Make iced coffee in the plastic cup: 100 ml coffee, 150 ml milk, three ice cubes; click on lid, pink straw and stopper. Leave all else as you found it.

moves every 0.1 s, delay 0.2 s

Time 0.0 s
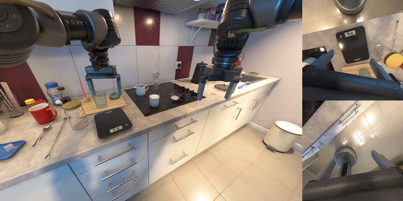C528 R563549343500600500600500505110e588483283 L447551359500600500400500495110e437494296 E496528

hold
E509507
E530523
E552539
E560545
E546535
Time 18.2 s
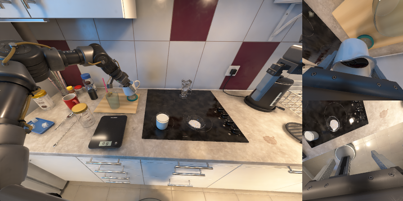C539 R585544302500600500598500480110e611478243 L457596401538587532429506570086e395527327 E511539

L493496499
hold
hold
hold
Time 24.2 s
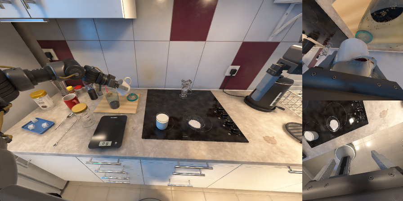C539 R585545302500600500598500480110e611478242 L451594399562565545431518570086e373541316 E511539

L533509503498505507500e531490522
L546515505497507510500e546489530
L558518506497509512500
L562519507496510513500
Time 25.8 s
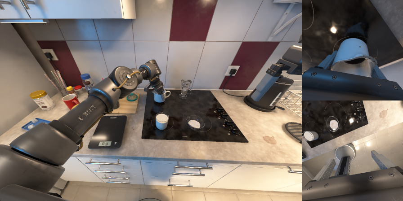C539 R585545302500600500598500480110e610478243 L518621407531594515457500590086e471551333 E511539

hold
hold
hold
hold
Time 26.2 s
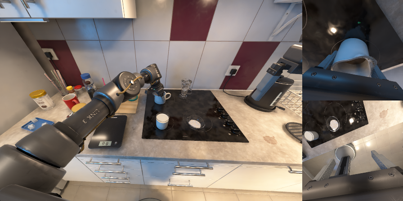C539 R585544302500600500598500480110e610478242 L518623407531594515457500590086e471553333 E511539

hold
hold
L500499500
hold
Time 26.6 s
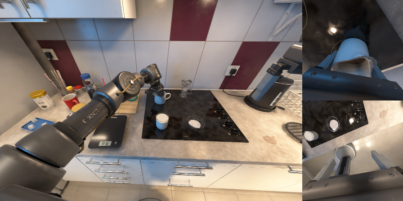C539 R585544302500600500598500480110e610478242 L518623407531594515457500590086e471553333 E511539

L499500500
hold
hold
L500501500500500500518
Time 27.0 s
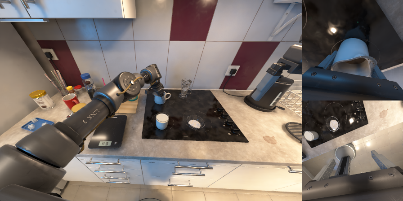C539 R585544302500600500598500480110e610478243 L518623407531594515457500590086e471553333 E511539

hold
hold
L500500500
hold
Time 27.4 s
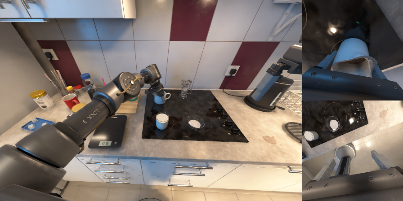C539 R585544302500600500598500480110e610478243 L518624407531594515457500590103e472553333 E511539

hold
L499496499
L496489498
L492476496
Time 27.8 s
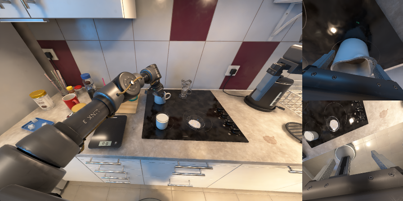C539 R585544302500600500598500480110e610478243 L518623407531594515457500590104e471553333 E511539

L487462494
L485456491502503500500
L486461486505510501500
L489471481509519501500
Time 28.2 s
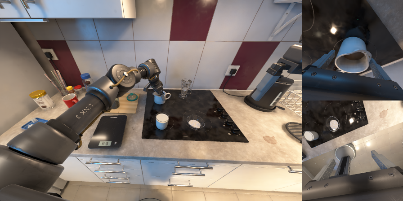C539 R585544302500600500598500480110e610478243 L514611405531594515458499591104e463540335 E511539

L493480476513528501500e447464500
L494485472517534500500e446468498
L495488469519536500500e451472495
L495491467520537501500
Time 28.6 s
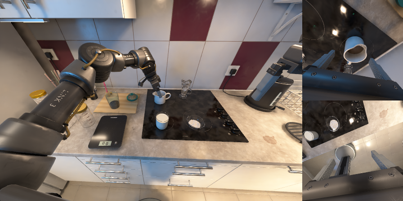C539 R585545302500600500598500480110e611478243 L510602397536591520489483598104e444526335 E511539

L496492466520537502500
L496495467521536502500e462491494
L495497468522535502500e464496495
L495498468523534503500
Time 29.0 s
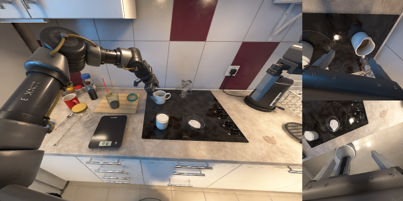C539 R585545302500600500598500480110e611478243 L509599385545586525535457583104e428518333 E511539

L495498467524534504500e469499494
L495498467525533504500e470502495
L495498467526533504500
L495499467527532505500e474505495
